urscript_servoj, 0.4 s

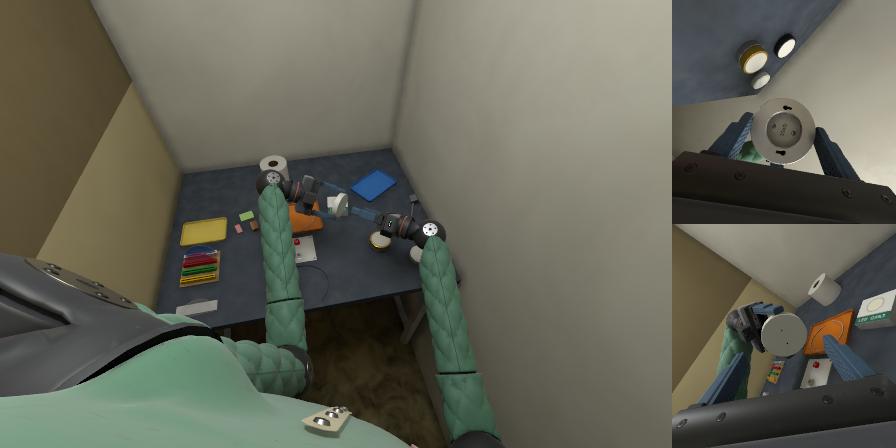R joints 15 -1 -28 90 83 -60 -29, 701 227 213, 7 99 -8, 73 -11 -68, 96. L joints 13 -6 33 104 59 -108 51, 701 313 207, 39 -84 -38, 66 -4 75, 77. Torso joints 916. Camera 132 36 870, 57 28 -77, 44 -90 0
servoj([0.2647, -0.0219, -0.4830, 1.5657, 1.4408, -1.0395, -0.5016]) # right
rq_move(32) # right
servoj([0.2293, -0.1050, 0.5838, 1.8088, 1.0369, -1.8839, 0.8890]) # left
rq_move(77) # left
set_torso([0.916])

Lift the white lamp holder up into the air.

servoj([0.2632, -0.0299, -0.4802, 1.5538, 1.4711, -1.0490, -0.5551]) # right
servoj([0.2123, -0.0883, 0.5450, 1.7988, 1.1092, -1.8571, 0.9448]) # left
rq_move(109) # left
